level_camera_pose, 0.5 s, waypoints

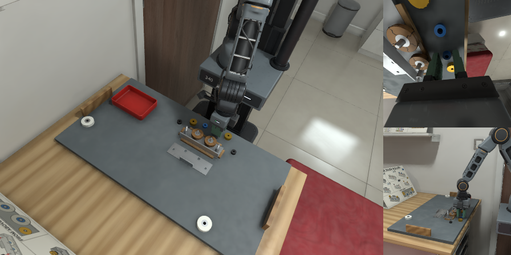R 178 681 539, 0 100 0, 53 0 85, 25. Camera 726, 9 78 62, 99 -12 0
R544670385500600500553500585025

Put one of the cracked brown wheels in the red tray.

R538662375500600500553500585046
